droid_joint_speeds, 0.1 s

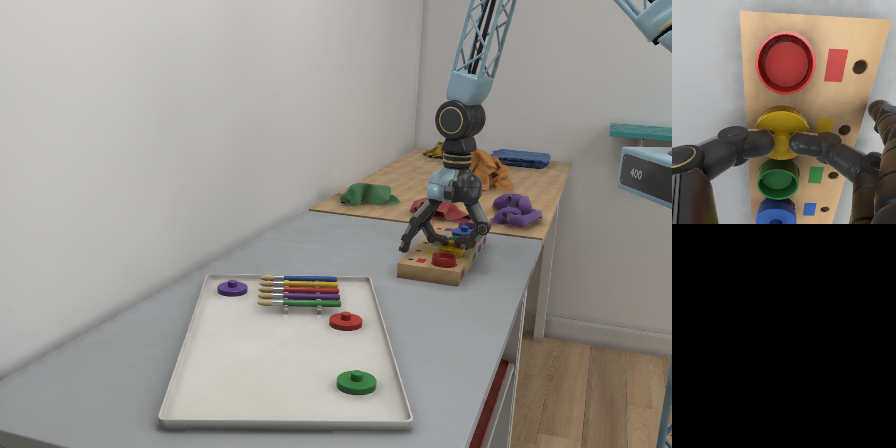R joints 41 40 -1 128 5 12 -17, 420 -329 52, 0 0 -100, 86 -50 0, 12, tips 0 -21 154, 30 95 176, 0 15 157, -30 106 172. Torso joints 553. Base. Camera 962 1181 510, -18 -95 -25, -98 18 4

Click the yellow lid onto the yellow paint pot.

[0.10, -0.14, 0.08, 0.09, 0.01, -0.02, -0.04, 1.00, 0.000, 0.000, 0.000, 0.000, 0.000, 0.000, 0.000, 0.000, 0.000, 0.000, 0.000, 0.000, -0.002, 0.000, 0.000, 0.00]
